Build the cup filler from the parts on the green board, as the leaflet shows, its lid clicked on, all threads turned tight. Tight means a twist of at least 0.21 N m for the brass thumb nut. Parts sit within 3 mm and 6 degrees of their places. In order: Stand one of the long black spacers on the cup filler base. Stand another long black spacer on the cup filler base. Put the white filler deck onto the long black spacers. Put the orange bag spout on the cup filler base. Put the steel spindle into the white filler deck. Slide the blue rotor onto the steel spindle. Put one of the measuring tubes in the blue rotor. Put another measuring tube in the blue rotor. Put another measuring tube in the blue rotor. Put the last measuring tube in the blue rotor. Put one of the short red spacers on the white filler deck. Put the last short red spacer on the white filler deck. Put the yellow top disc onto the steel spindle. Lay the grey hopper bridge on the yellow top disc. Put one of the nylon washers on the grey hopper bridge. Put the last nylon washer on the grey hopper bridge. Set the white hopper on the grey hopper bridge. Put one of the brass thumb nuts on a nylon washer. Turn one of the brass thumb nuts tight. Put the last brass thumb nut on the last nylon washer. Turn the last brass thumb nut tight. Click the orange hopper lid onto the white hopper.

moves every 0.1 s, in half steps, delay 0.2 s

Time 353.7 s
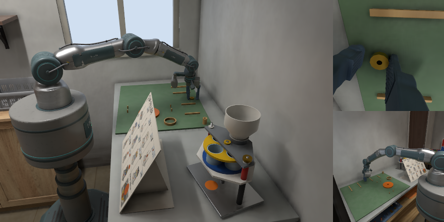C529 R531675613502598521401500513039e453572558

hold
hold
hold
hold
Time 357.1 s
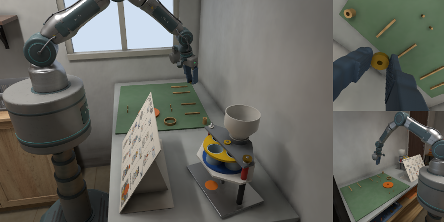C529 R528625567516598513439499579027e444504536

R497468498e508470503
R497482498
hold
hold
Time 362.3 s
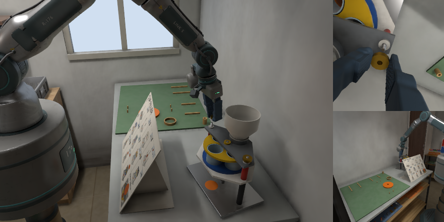C529 R542619459519598508461499592027e459493437

R493504497
R493506497
R493506497
R494504498
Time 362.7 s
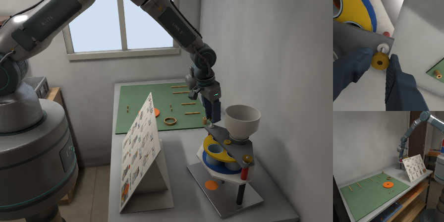C529 R541620459519598508461499592027e459493437

R496504498
R498506499
R498508499
R498506499
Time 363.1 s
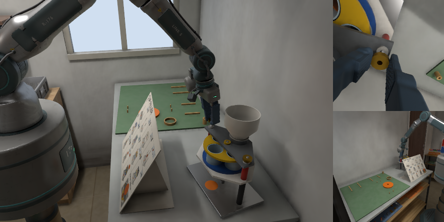C529 R540622458519598508461499592027e459494437

R498506499
R498506499
R498506499
hold
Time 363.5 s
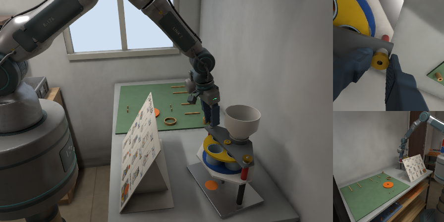C529 R540624458519598508461499592027e460495437

R498496499
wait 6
E512500
E536500
E569500
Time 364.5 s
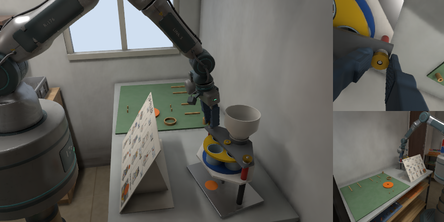C529 R540625458519598508461499592026e460495437

E602500
E629500
E646500
E653500
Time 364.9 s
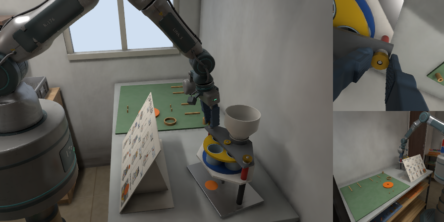C529 R540625458519598508461499592026e460495437

E647500
E629500
E601500
E566500
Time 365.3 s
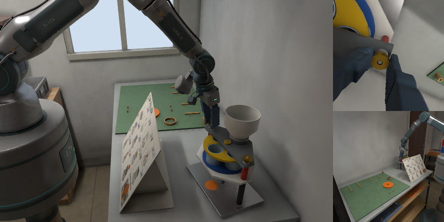C529 R540625458519598508461499592026e460495437

hold
hold
hold
hold
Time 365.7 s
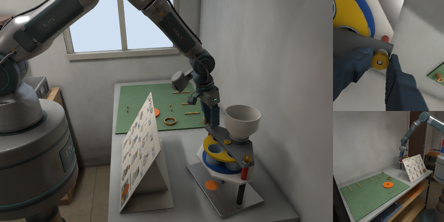C529 R540625458519598508461499592026e460495437

hold
hold
hold
R498498499500500500512
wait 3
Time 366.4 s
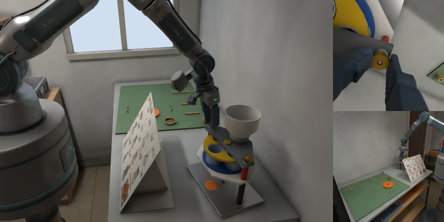C529 R540625458519598508462499592034e460495437

hold
R497498503
R496498505499500502500
R494500504495500511500
R496500500491500520500
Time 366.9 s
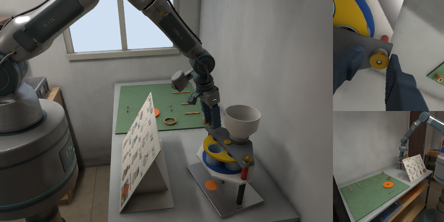C529 R540625459518598508462499592039e460495437

R498502499489500526500
R499502497490500524500
R497500497494500515500
hold
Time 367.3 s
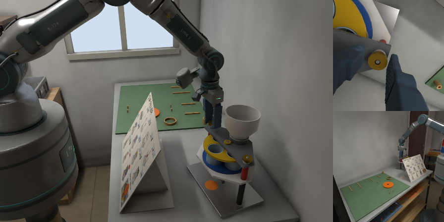C529 R540626459502600501462499592039e465503439

hold
hold
R499498497500500500485
R502498496
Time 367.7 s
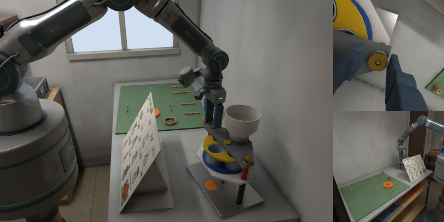C529 R540626459499600500462499592039e465504440

hold
R498496499498508499500
R503496499498542499500
R508496501500580500500
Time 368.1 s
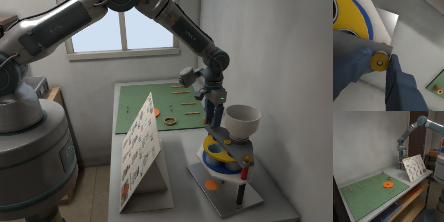C529 R540626458499600500464500593027e465504440

R510496501501600498500
R510496497500604498500
R509496495502604498500
R508496493501604497500
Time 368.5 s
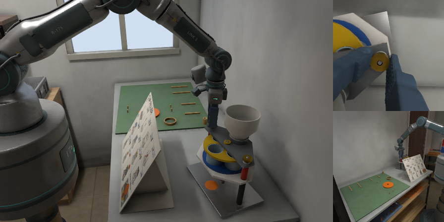C529 R542626458499600500528501596027e466506440

R507496492499604498500
R505496491499604498500
R503496490500604497500
R502496488499604497500
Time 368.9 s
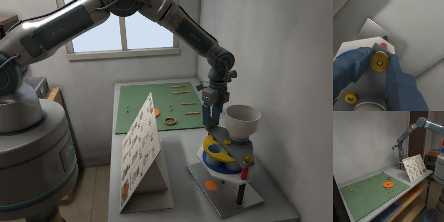C529 R544626457499600500587501550027e467507439

R498498487500604500500
R496498487500604500500
R493498488498604498500
R493498489498604499500
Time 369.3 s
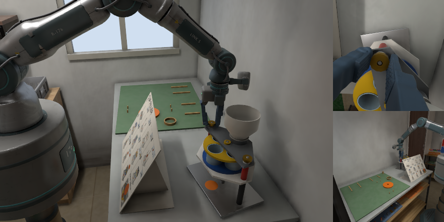C529 R545626454499600501597501476027e467507437

R491498491500604500500
R490498493500598500512
R493498496499562501500
R496498499499524502500
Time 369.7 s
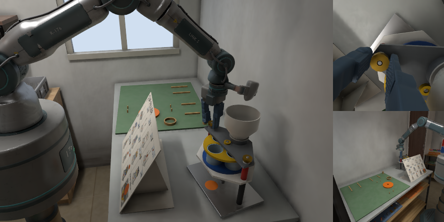C529 R543626452500600501555501416028e467505436

R496498500
R497496501500492500500
R504496502500450500500
R510498503500404500500
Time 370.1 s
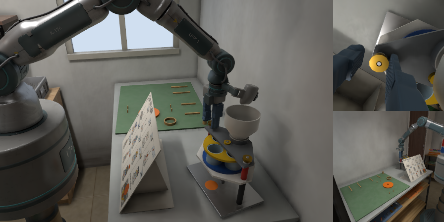C529 R543626452499600500547501412039e467505436

R511498508500382500500
R507498513500378500500
R503496517502378499500
R499496517502378499500
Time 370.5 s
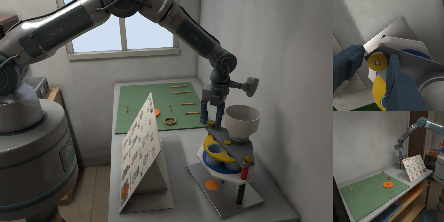C529 R545626454499600500595501470039e468508437

R495496516500380500500
R490498517500380500500
R486498514502378501500
R483498511502378501500
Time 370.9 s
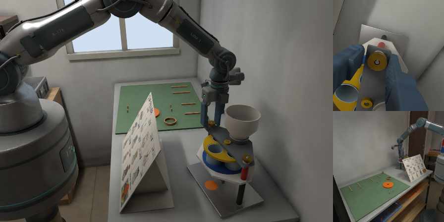C529 R545626458500600499583501555039e467508439

R481496507500378500500
R481496504500380500500
R481498500501380502500
R480498496500378502500
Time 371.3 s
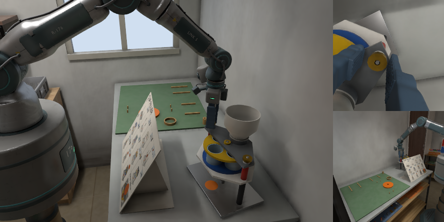C529 R542626460500600500510500600039e466505440

R481498491500378500500
R483496489498378499500
R484498485497380501500
R489498483499380501500
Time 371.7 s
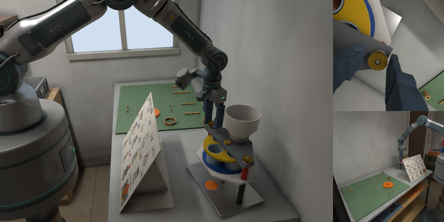C529 R538626458500600500428500570039e464502439

R493498481498378501500
R497496480500378500500
R502496482500380500500
R504496482500380500500
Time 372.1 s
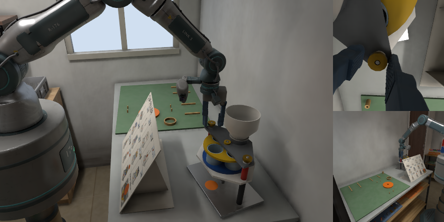C529 R537626455500600500401500488039e464501438

R507498486498378499500
R510498487498378499500
R514498492499378499500
R513498494500388500500
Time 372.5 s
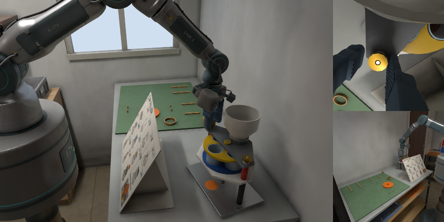C529 R539626452499600500446500416039e465502436

R508498497500428500500
hold
R498496500500496498500
hold
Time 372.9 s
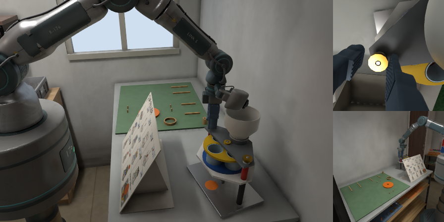C529 R541626451499600500498500400039e466504436

R498496500500500498485
R500496502
R498496504
hold
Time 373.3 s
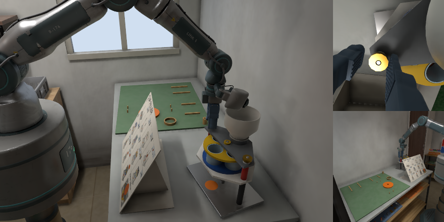C529 R541626451500600500498500400039e466504436

R496498502500508500500
R492498502502546500500
R486498504502588500500
R485498506500610500500
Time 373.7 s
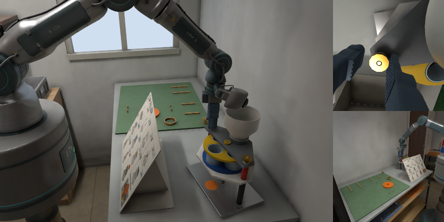C529 R541626452500600500485500401030e466503436

R486498507500614500500
R487498510501612502500
R490498513501612501496
R493498514502612501500
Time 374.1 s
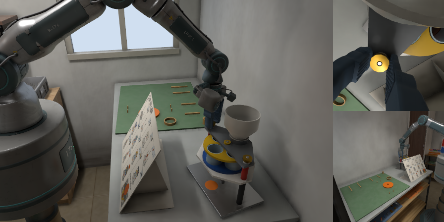C529 R539626453500600500418500443027e465502437

R496498516502612501500
R499498514502612500500
R502498514502612500500
R505498513502612500500
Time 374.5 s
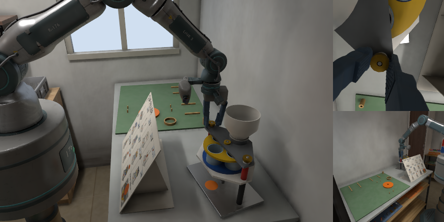C529 R538626456500600499402500522027e464502438

R508498512502612499500
R510498510502612499500
R510498506501612498500
R511498504501612498500
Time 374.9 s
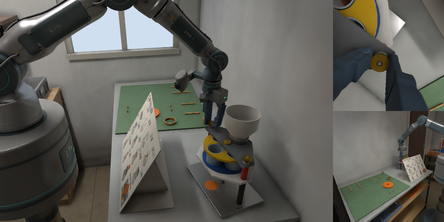C529 R539626458499600499450500587027e465504440

R512498502501612498500
R512498497500614496500
R511498495502614496500
R510498492501612497500
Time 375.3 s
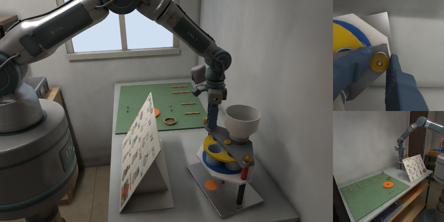C529 R542626458499600500530501595027e466506440

R508498491501612497500
R505498488500612497500
R504498485501612498500
R501498485500612500500
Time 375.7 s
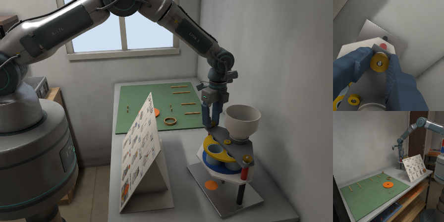C529 R544626457499600500590501543027e467507439

R497498485498612500500
R494498486498612500500
R492498487498612500500
R488498487499612498500
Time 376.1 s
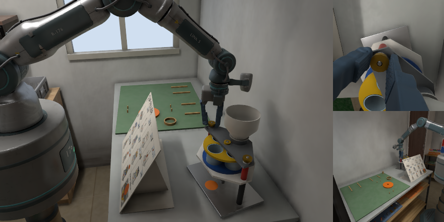C529 R545626454499600501593501463027e467507437

R488498489499606498512
R490498493499568501500
hold
hold
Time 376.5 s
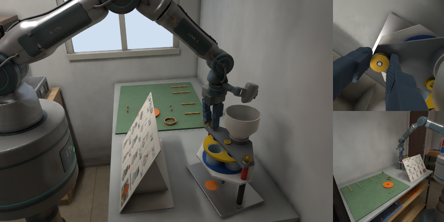C529 R543626452500600500547500412032e467505436

R500496500500492500500
R506496501500450500500
R512498504500406500500
R511498508500382500500
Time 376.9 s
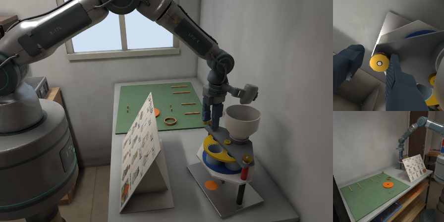C529 R544626452499600500558501418039e467506436

R507498513500378500500
R501496518500378500500
R498496520502378499500
R495496516502378500500
